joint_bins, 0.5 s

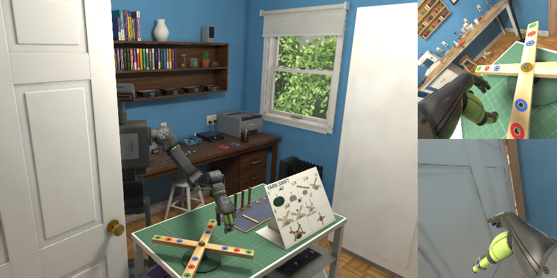R joints 68 78 -9 139 -111 87 -74, 392 -282 535, 70 51 -50, 69 -66 29, 96, tips 15 -12 123, 21 106 124, 4 106 125, -13 107 122, -28 104 102. L joints 29 31 3 88 22 -80 11, 565 423 110, 4 0 -100, -96 -27 -4, 55, tips 15 -12 125, 24 -82 126, 6 -81 126, -10 -40 66, -21 -39 59. Torso joints 460. Base. Camera 1803 33 886, -93 24 -27, 25 97 1

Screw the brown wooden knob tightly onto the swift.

128 128 128 128 128 128 128 255 128 128 128 128 128 128 128 128 128 128 128 128 128 128 128 92 153 173 135 142 129 129 95 129 116 126 127 137 127 128 137 126 128 128 127 128 128 127 128 128 128 128
